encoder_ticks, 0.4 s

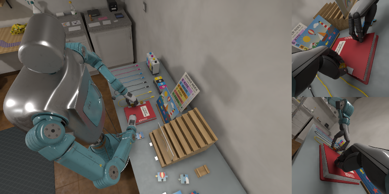R joints 41 27 -96 84 12 8 28, 322 55 37, 12 50 -86, 19 84 51, 0, tips 15 48 122, 24 52 126, 7 52 126. L joints 2 47 -48 119 4 -53 44, 314 185 44, 0 0 -100, -94 33 0, 16, tips 21 -33 123, 23 -66 125, 5 -62 124. Torso joints 476. Base. Camera 362 -462 1020, 6 59 -80, 100 -8 1
2510,2351,958,3000,2188,2136,2368,0,15,48,122,24,52,126,7,52,126,2065,2579,1502,3401,2097,1449,2554,16,21,-33,123,23,-66,125,5,-62,124,476,0,0,2048

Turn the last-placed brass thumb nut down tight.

2508,2345,953,2985,2188,2137,2368,0,16,47,122,23,48,124,6,47,124,2070,2583,1498,3400,2104,1458,2544,17,21,-32,123,23,-67,125,5,-64,124,475,0,0,2048
